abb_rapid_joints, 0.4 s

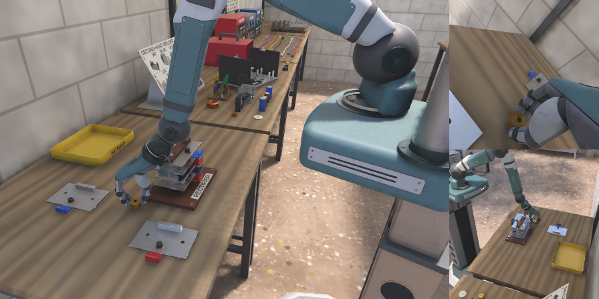R joints -30 56 110 -23 0, 514 284 39, 0 0 -100, 86 51 -1, 20, tips 15 27 124, 25 63 126, 6 61 125. Torso joints 763. Base. Camera -27 687 552, 48 -73 -49, -83 -56 2
MoveAbsJ [-30.4,56.4,110.1,-23.2,-0.1], vmax, fine, tool0;
g_MoveTo 19.8;
Set_thumb [15.3,27.5,124.3];
Set_index [24.7,63.5,125.9];
Set_middle [6.4,61.0,125.3];
Set_torso [763.5];
Set_base [0.0,0.0,0.0];

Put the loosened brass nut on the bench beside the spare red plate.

MoveAbsJ [-30.5,60.1,107.9,-24.9,0.1], vmax, fine, tool0;
g_MoveTo 5.0;
Set_thumb [17.3,41.5,120.3];
Set_index [22.7,55.5,122.9];
Set_middle [6.4,54.9,122.3];
Set_base [0.1,0.0,0.0];
